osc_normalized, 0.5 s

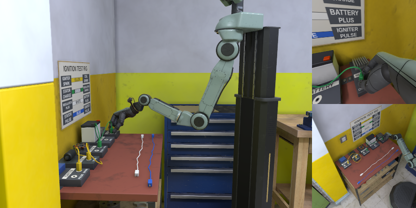R 647 -311 49, 51 26 -82, 46 -89 1, 3, tips 21 41 148, 23 74 151, 8 54 76, -13 52 67. Base. Camera 900 1191 413, -33 -94 -14, -94 33 0

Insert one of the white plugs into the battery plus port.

[-0.201, 0.179, 0.249, 0.018, -0.015, 0.104, 0.77, -0.004, -0.049, 0.000, -0.017, 0.040, -0.004, -0.006, -0.009, 0.078, 0.000, -0.020, 0.071, 0.000, 0.000, 0.000]
